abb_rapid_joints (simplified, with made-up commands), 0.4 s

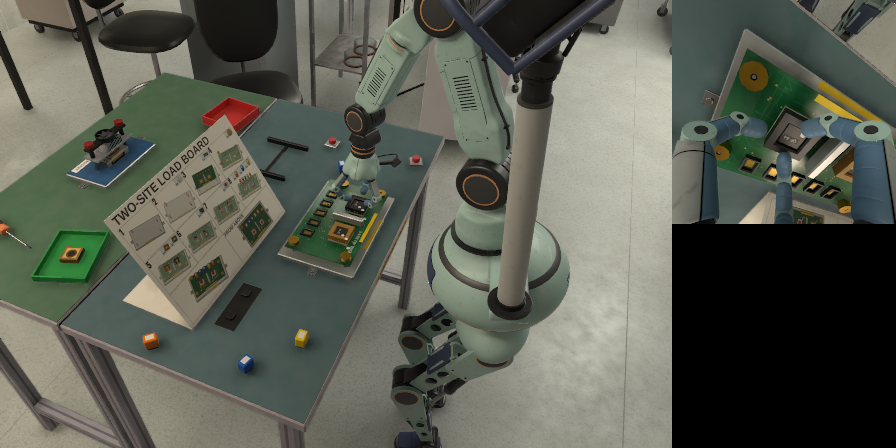R joints 20 10 140 12 24 -111, 273 -95 51, 1 4 -100, 17 99 4, 41, tips 0 -28 133, 25 14 132, -25 14 132. Torso joints 275. Base. Camera 106 986 987, 15 -71 -68, -98 -21 1
MoveAbsJ [19.9,9.7,140.0,12.1,23.7,-111.2], v10, fine, tool0;
g_MoveTo 41.0;
Set_thumb [0.0,-28.4,132.6];
Set_index [24.8,14.5,132.4];
Set_middle [-24.6,14.3,132.4];
Set_torso [274.8];
Set_base [0.0,0.0,0.0];

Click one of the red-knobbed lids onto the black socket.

MoveAbsJ [19.5,8.5,139.9,10.1,24.8,-108.9], v20, fine, tool0;
g_MoveTo 41.7;
Set_index [24.9,14.3,132.4];
Set_middle [-24.7,14.5,132.4];
